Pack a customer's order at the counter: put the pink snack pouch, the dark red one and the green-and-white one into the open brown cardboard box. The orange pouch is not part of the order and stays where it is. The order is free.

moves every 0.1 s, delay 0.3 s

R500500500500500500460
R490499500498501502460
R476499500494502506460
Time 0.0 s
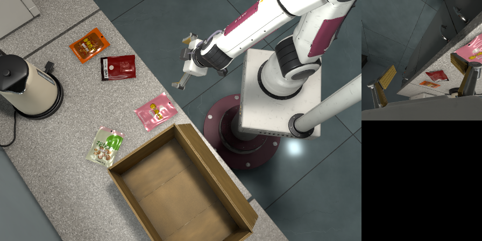C575 R502751368463588529476521405144

R458498500491503509500
R446498501489504510460
R438499501491504510469
R435500502493504508500
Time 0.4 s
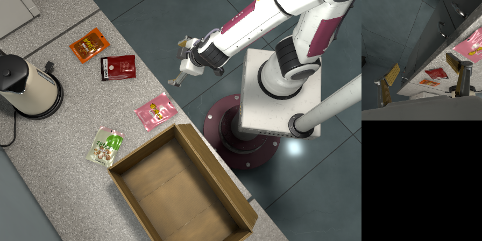C575 R498751368461588526474517405114

R434500501495504507500
R434500502497504506500
R437500502499504506500
R442501502500503506500
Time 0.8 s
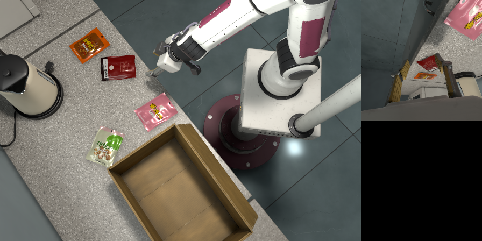C575 R477751368453586519468504405073

R456500501
R475499500501501503500
R490498500
hold
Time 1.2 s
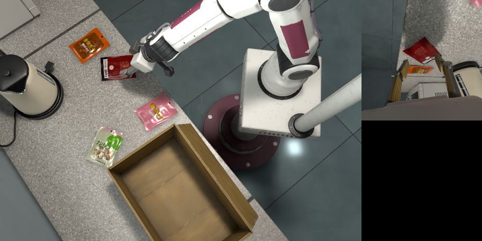C575 R456752369449584520464500407073

hold
hold
R490513504499501500500
R482525507
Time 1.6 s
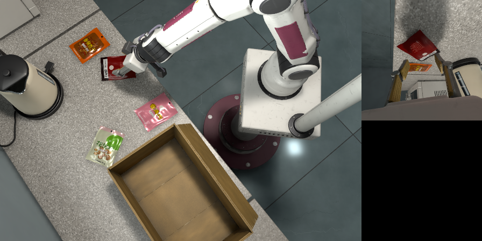C575 R452752369448583521463500407073

R480533508
R486530506500500500460
R492523503500500501460
R496516502500500501460
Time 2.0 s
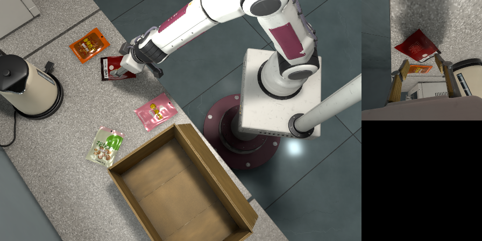C575 R448757370448583521463500407073

R499509500
R500505500500500500490
R500503499500500499490
R500503499500500499490
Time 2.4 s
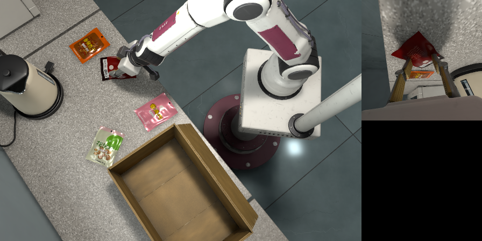C575 R445764372448583521463500407045

R500502499499500500490
R501502500499500500490
R501502501500500500490
R500502500500500500490
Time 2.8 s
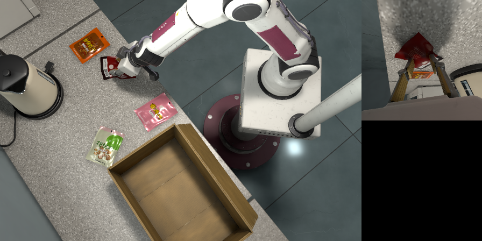C575 R445765371448583521463500407046

R500502499500500500490
R500502499500500499490
R500502499500500499493
R500501499499500500493
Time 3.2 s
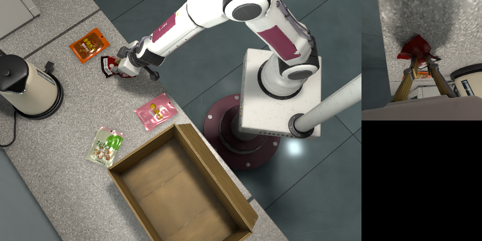C575 R445765372447582521462500407018

R500501500499500500494
R500501500
hold
hold
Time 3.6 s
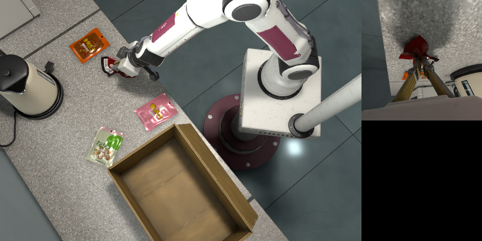C575 R445765372448583521462500407005

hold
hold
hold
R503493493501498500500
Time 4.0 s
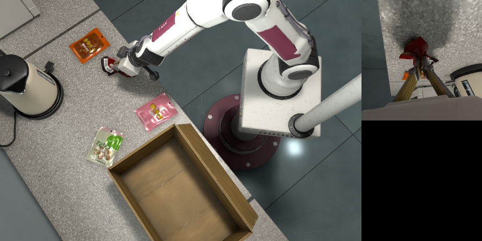C575 R445765372448583521462499407003

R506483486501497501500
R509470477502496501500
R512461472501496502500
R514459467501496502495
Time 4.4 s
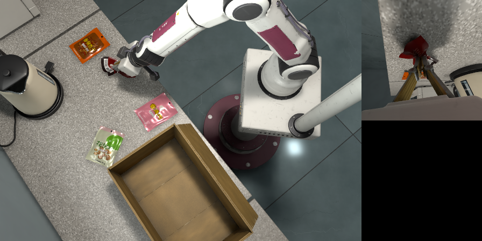C575 R446764371448583521463500407003

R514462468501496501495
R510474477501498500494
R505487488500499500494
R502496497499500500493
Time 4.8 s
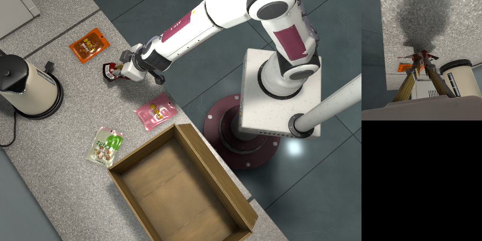C575 R450751361444581519468501405013

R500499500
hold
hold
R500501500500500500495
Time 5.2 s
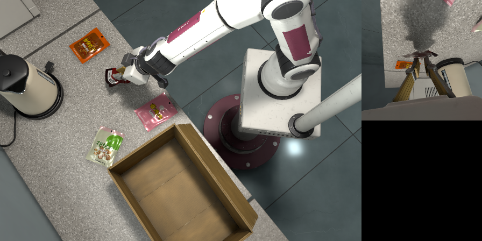C575 R452746357444581519469501405014

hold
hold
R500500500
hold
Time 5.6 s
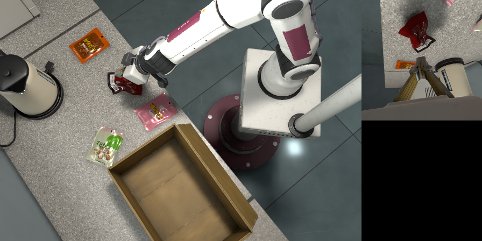C575 R452746357444581519469500405000

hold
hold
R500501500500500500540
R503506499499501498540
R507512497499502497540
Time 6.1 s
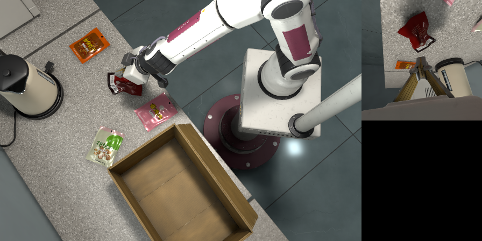C575 R452746357444581519469500405000

R510516496498502496540
R512517495499502497540
R509512497499502498532
hold
hold
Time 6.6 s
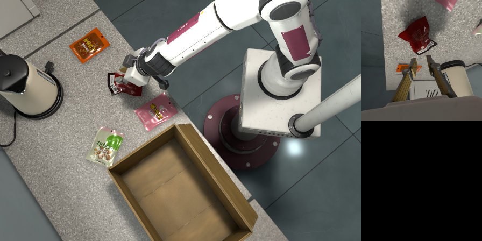C575 R453749356447583519467500405040

hold
hold
R496512499
R492524499
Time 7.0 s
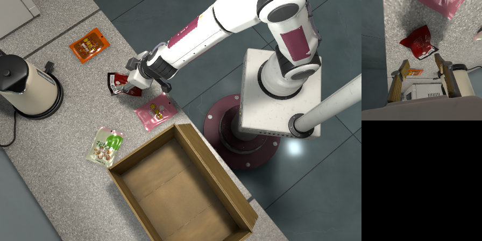C575 R456752355448584519466500406072

R491531499500499500500
R494528500500499500460
R497521500500500500460
R499515500500500500460
R499509500500500500460
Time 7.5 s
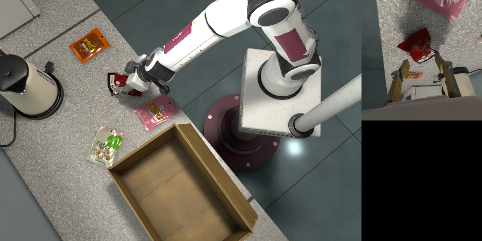C575 R454759355449584519466500406072

R500504500500500500460
R500502500500500500490
R500502500500500500490
R500502500500500500490
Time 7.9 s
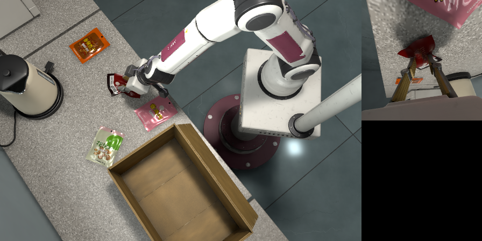C575 R453765355449584519466500406033

R500501500500500500493
hold
hold
hold
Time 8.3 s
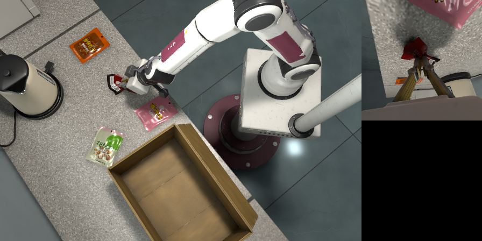C575 R453765355448584519466500406008

R502493495500499501500
R504483489
R507470482501497502500
R509461476501497502500
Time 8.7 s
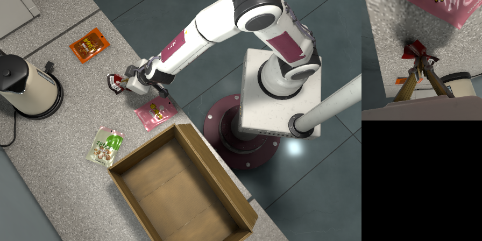C575 R453765355448583519466500406003

R511458474501496502500
R510461474501496502500
R507473482
hold
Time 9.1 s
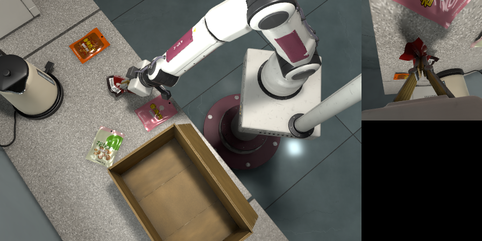C575 R455757350446582518469500405002

R501496497
hold
hold
hold
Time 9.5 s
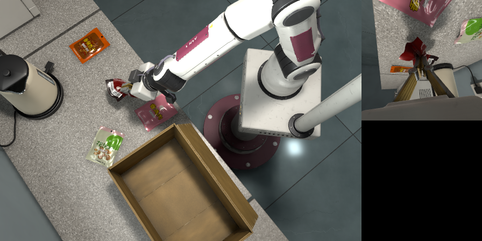C575 R457746343444581517472501404002

hold
R504486491500499500500
R508471481500497500500
R512456469500495500500
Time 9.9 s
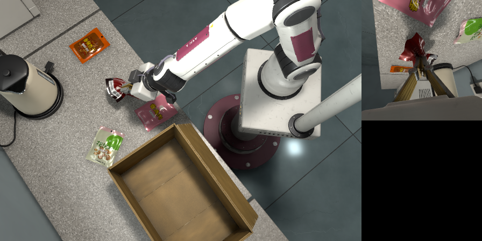C575 R458746343444581517472501404002

R515451463500494500500
R517449459500493500500
R518449456500492501500
R519451454500492500500
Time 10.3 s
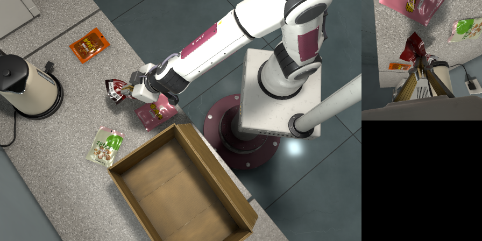C575 R460738337443581515475500403002

R520453451499491500500
R521458449499491500500
R522462446499491500500
R524469443499490499500
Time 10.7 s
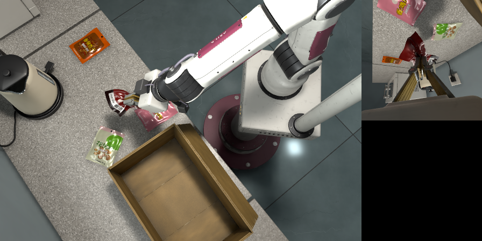C575 R466720323441580511483501401002

R525475440499490499500
R526486438499490499500
R526497437500491498500
R525513439500492497500
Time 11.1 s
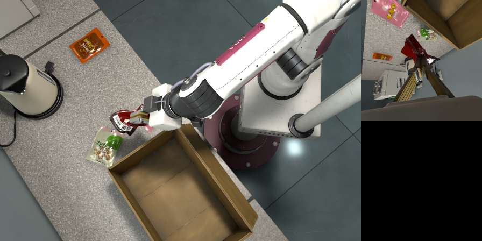C575 R473707304441580504494500400002

R523527443501493496500
R517543452501495495500
R512553461502496494500
R506562472503498494500
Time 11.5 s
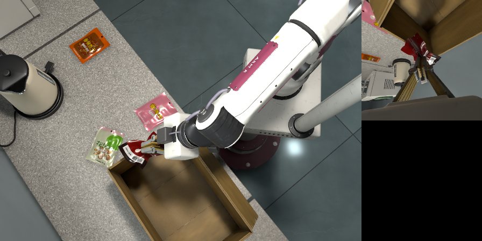C575 R482704283442582497504500400002

R502566480503500494500
R499569488503501493500
R498569492503501493500
R498567496503501493500
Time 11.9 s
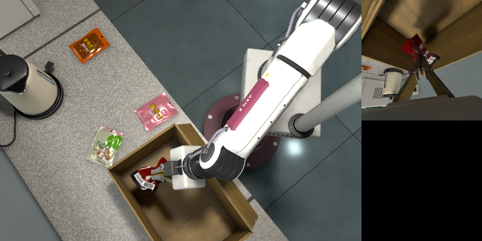C575 R487721268448585497509502400002

R499563497503501494500
R499553499502501495500
R499541499502501497500
R499524500
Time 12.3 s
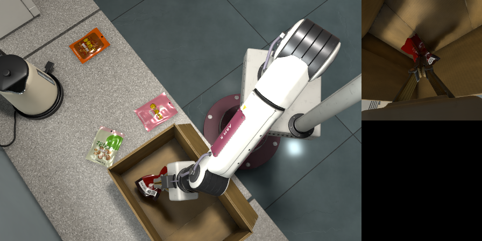C575 R487745265455589502508506401002

hold
hold
hold
hold
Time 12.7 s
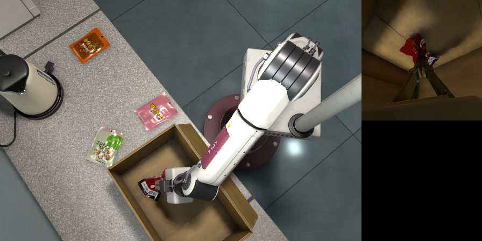C575 R486760265459591505507509401002

R500500500500500500540
R500500500500500499540
R500500500500500499540
R500500500500500500540
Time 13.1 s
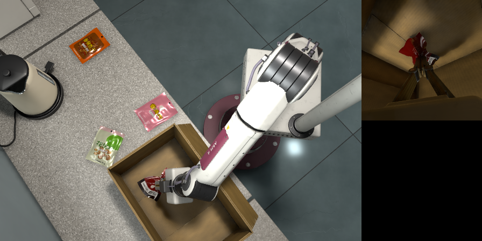C575 R486761264459591505507509401002

R500500500500500500540
R500500500500500500540
R500500500500500500526
hold
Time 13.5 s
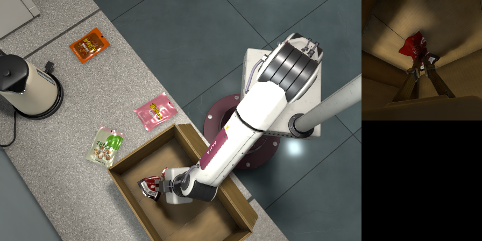C575 R486761264459591505507509401021

hold
hold
hold
hold
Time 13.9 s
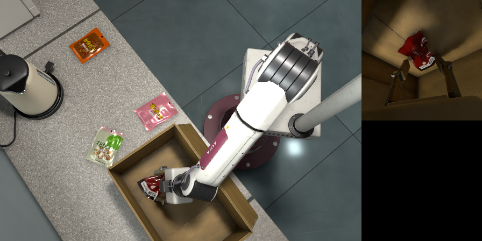C575 R486761265459591505507509401072

hold
R500487503497505500500
R499474507493511500500
R499461511490516499500
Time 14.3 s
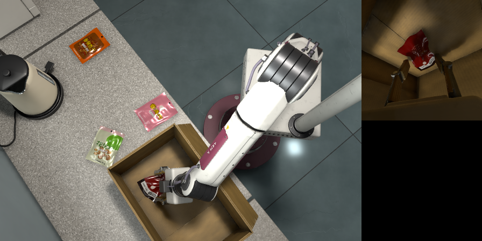C575 R486761264459591505507509401072

R500457514488519499500
R501454515488520498500
R502454515487520498500
R503455516487520497500
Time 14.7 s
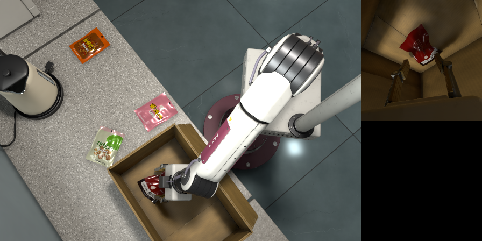C575 R486754266460591503497502400072

R504456516487520497500
R503458517487519496500
R503460517486519496500
R502463519486519495500
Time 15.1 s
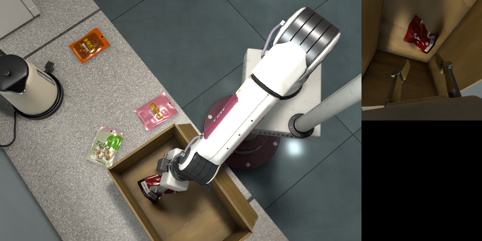C575 R487738271462592498473487404072

R502465520486519494500
R500468522486519493500
R500470524486518493500
R498474526487518493500
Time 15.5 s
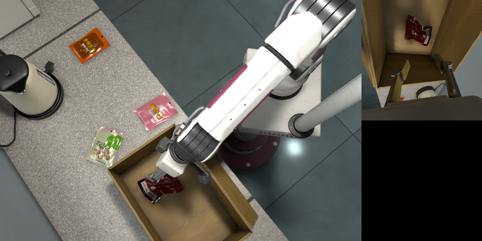C575 R488724278465593491452474417072

R497477528487518492500
R495482530487519492500
R495486532487519492500
R494492533487519492500
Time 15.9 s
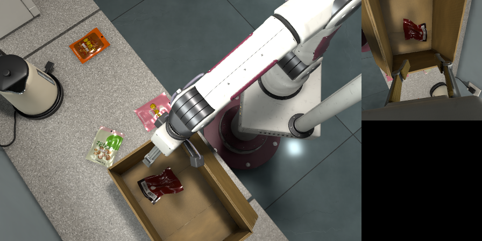C575 R488713286470594482432466435072

R494498534488519492500
R494505535488519491500
R494511535488519491500
R495518535488519492500
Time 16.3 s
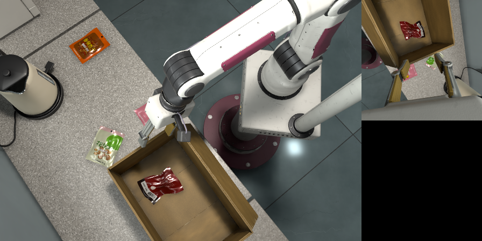C575 R486708296474593474417464458072

R496523534489519492500
R498529533489519492500
R499533531489520492500
R500538529490520492500
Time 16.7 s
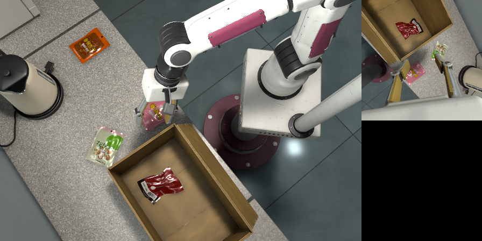C575 R484711308476591465406469483072

R501541528490520492500
R503544526491521492500
R504546526492521492500
R504548525493522492500
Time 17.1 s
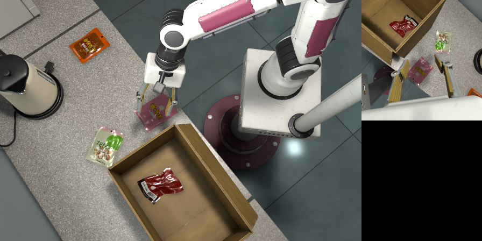C575 R483722319476588459403478509072

R504549525494522492500
R504546523495521493500
R504540520496518494500
R503527514497512496500
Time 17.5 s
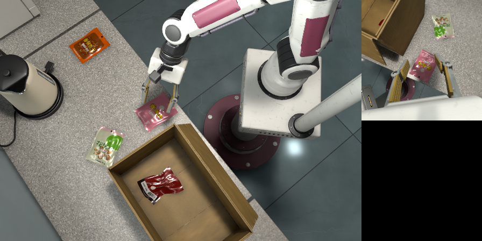C575 R484737328474586455407490535072

hold
hold
hold
hold
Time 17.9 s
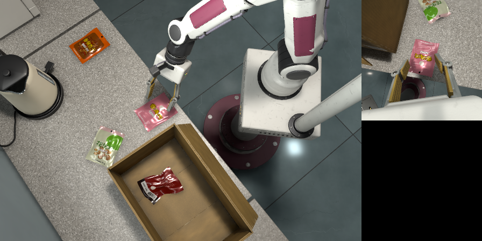C575 R486751335471585456416500555072

R494512490
R489524481501500500500
R489531480
R492528485501500500460
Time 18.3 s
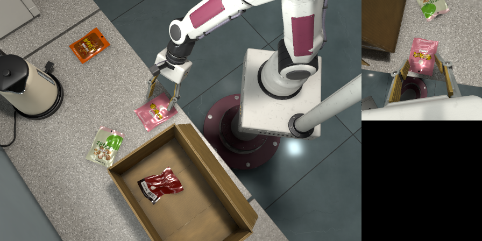C575 R486752336470585456417500556072

R496522492500500500460
R497516496500500500460
R499509499
R500504500500500500460
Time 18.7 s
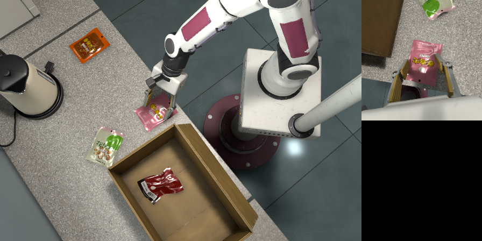C575 R482762330471586457417500556072

R501502500500500500490
R501502500500500500490
R500502500500500500490
R500502500500500500490
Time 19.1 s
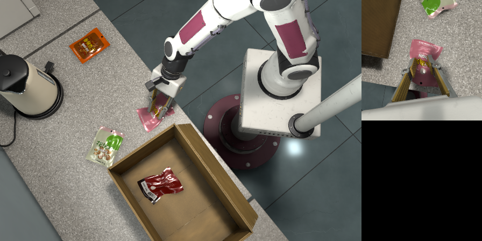C575 R482765329471585457417500556033

R500501500500500500490
R500501500500500500490
R500501500500500499490
R500501500500500499490
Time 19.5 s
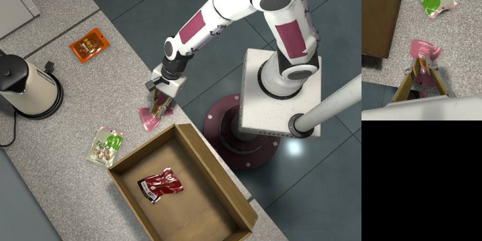C575 R482765329470585457417500556021

hold
hold
R500500500500500500494
R500500500500500500494
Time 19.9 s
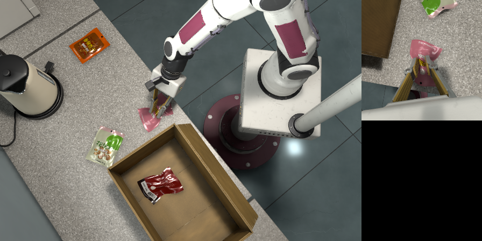C575 R482765329471585457417500556014

hold
R500501500
hold
R500501500
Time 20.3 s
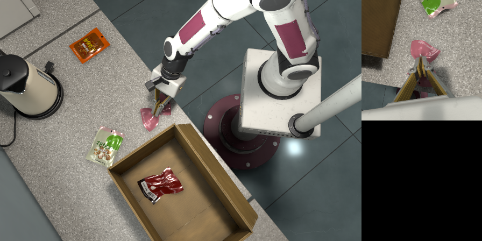C575 R482765329471585457417500556003

hold
hold
R499493499500500501500
R497484497499500502500
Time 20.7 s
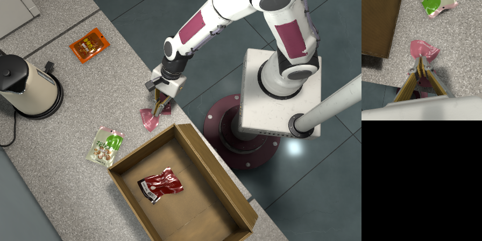C575 R482765329471585457417500556002

R495471494499499503500
R493462492498499503500
R492457491498499503500
R493460492498500502500
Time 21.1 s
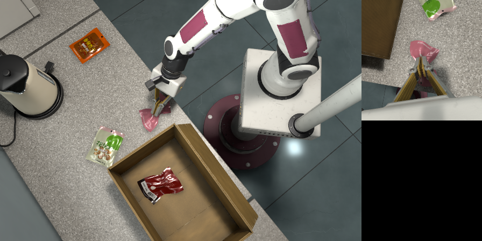C575 R481762328470585456417499556002

R495472494
R498486497
hold
hold
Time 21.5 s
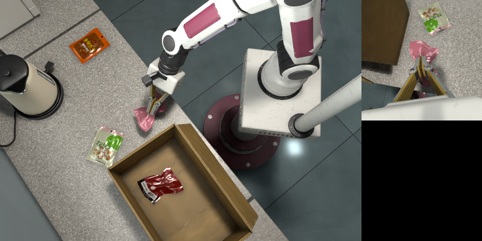C575 R479748326468583455417498556002

hold
hold
R497484497499499501500
R494467493498499502500
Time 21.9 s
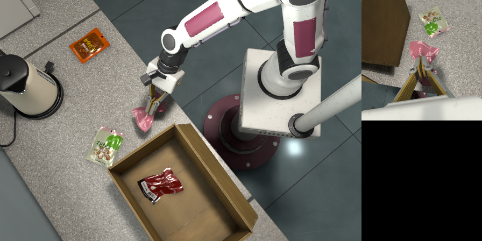C575 R479746325468583454417498556002

R491450488498499503500
R491443484499499502500
R492439479499498502500
R494439475499497501500
